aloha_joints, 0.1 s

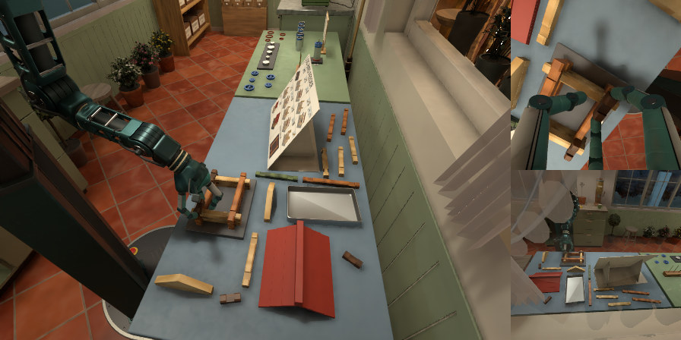R joints 57 -23 104 11 -34 160, 221 -207 82, 5 -13 -99, -70 70 -13, 47, tips 0 -25 149, 30 18 152, -30 18 152. Torso joints 813. Base. Camera 103 -655 666, 39 58 -71, 81 -58 -3
[1.001, -0.406, 1.810, 0.194, -0.589, 2.797, 0.32, 0.000, -0.025, 0.149, 0.030, 0.018, 0.152, -0.030, 0.018, 0.152, 0.813, 0.000, 0.000, 0.000]

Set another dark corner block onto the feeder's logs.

[0.994, -0.393, 1.783, 0.181, -0.585, 2.809, 0.22, 0.000, -0.024, 0.148, 0.015, 0.008, 0.147, -0.015, 0.008, 0.147, 0.813, 0.000, 0.000, 0.000]
